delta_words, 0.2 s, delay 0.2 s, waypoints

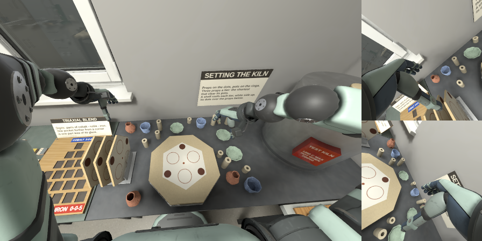R 167 377 298, 0 100 0, -44 0 90, 81, tips 13 -16 101, 18 87 105, 3 86 105, -11 88 102. L -274 332 352, 10 99 1, 13 -1 -99, 81, tips 13 16 101, 18 -87 105, 3 -88 105, -11 -87 102. Base. Head -4 49. Camera 698, 0 75 66, 100 0 0

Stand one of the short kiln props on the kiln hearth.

R right 80 down 90 near 30 ccw 15 close 13t500515504i500490500m500491500r500490500 L right 60 down 90 away 60 tipaway 1 ccw 2 tipright 3 close 17t500486504i500516500m500518499r500517500 B499500500
